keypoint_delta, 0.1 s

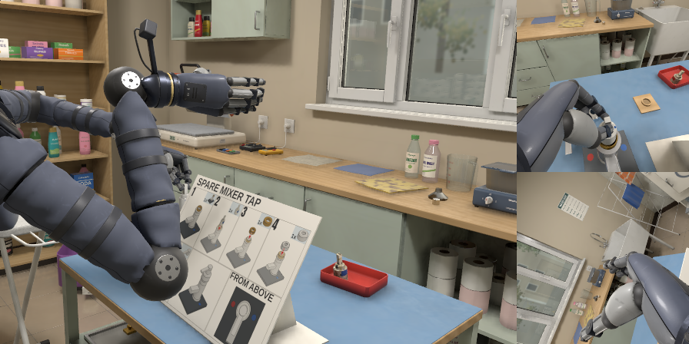R -49 24 983, 40 -10 91, 91 17 -38, 96, tips 15 -12 123, 21 106 124, 4 106 125, -13 107 122, -28 104 102. L -192 321 1307, 43 82 -38, -69 2 -73, 0, tips 15 -35 124, 16 -55 126, 6 -44 65, -10 -42 57, -21 -41 52. Base. Camera 527, 1 21 98, 100 -3 0

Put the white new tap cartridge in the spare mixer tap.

R500500500 L500505500500500500500500500t501493498i501508497m500500500r500501500l500501500 B500500500
